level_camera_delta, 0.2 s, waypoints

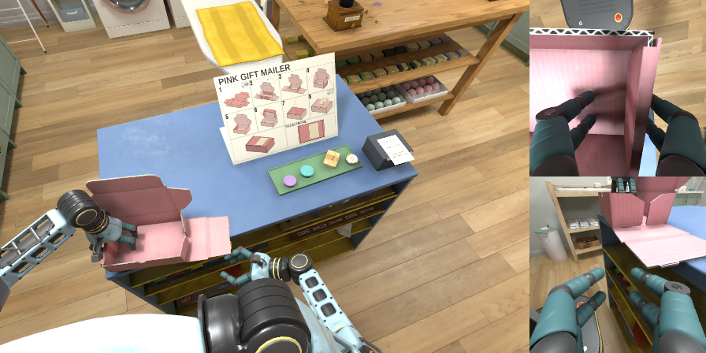R -91 861 251, -94 33 11, 12 -1 99, 34, tips 19 -25 131, 19 25 131, -19 25 131, -19 -25 131. L -409 811 305, 2 100 0, -99 2 -16, 60, tips 18 38 131, 19 -38 131, -19 -39 131, -19 38 131. Base. Camera 1627, 2 83 56, 100 -2 0

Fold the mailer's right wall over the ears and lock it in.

R493486519499500498501t500500500i500500500m500500500r500500501 L499507500500500503499t500501500i500500501m500499500r500500500 B500500500
